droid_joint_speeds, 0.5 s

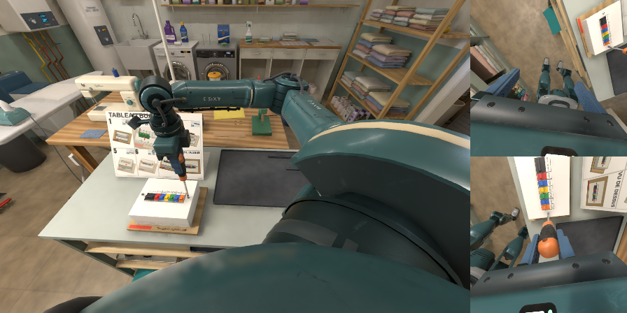R joints 83 45 -79 109 -93 96 15, 436 -178 268, 0 1 -100, 74 -67 0, 33. L joints 121 45 -86 115 -58 104 -105, 341 161 462, 0 1 -100, 0 -100 -1, 109. Torso joints 492. Base. Head -45 44. Camera 87 -58 623, 51 -51 -70, -71 -71 0

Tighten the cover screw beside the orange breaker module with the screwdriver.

[0.00, -0.01, 0.00, -0.04, 0.00, 0.01, -2.18, 1.00, 0.00, 0.00, 0.00, 0.00, 0.00, 0.00, 0.00, 0.01, 0.001, 0.000, 0.000, 0.000, 0.00, 0.00]
